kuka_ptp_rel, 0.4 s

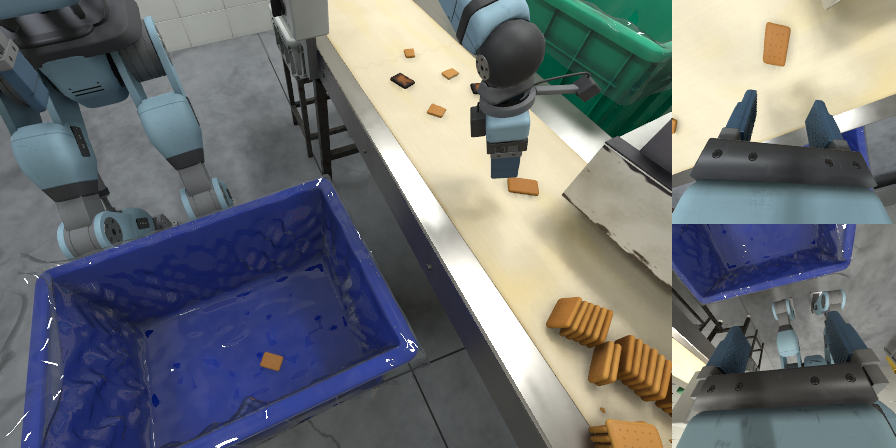R joints 82 4 -79 93 -97 101 -92, 502 97 1078, 0 0 -100, 0 -100 0, 94. L joints 85 65 -109 63 82 -59 62, 645 743 892, 16 26 -95, 85 -53 0, 62. Torso joints 310. Camera 928 360 1301, -52 16 -84, 34 94 -3

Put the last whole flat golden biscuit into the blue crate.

L: PTP_REL {A1 -1.12, A2 0.14, A3 1.30, A4 -3.92, A5 1.19, A6 0.98, A7 -4.29}
